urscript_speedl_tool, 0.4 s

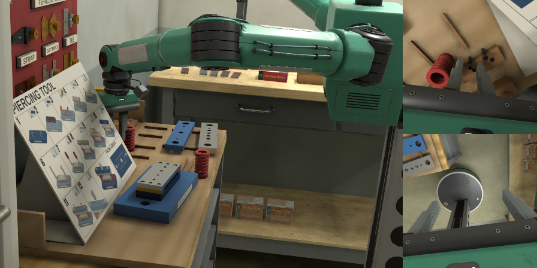R 139 226 1874, 0 100 -1, 16 1 99, 110. L -192 498 1468, 0 100 0, -79 0 -61, 24. Base. Camera 566, 2 31 95, 100 -6 0

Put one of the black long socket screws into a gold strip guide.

speedl(in_tool([0.000, 0.000, 0.000, 0.00, 0.00, 0.00]), a=5) # right
rq_move(0) # right
speedl(in_tool([-0.002, 0.001, 0.001, 0.00, 0.00, 0.00]), a=5) # left
rq_move(255) # left
set_base([0.000, 0.000, 0.000])
